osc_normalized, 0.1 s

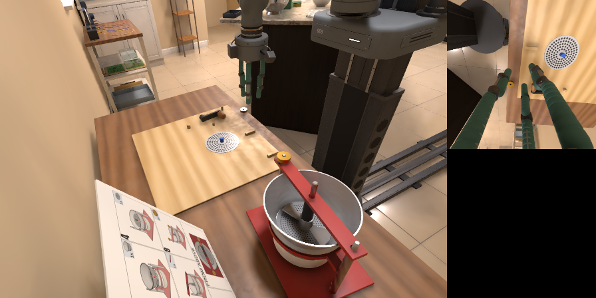R 383 -80 134, 1 -3 -100, 66 75 -2, 48. Camera 785 586 533, -30 -71 -63, -89 44 -7

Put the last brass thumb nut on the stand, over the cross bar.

[-0.041, -0.127, -0.031, -0.003, 0.013, 0.204, 0.26]
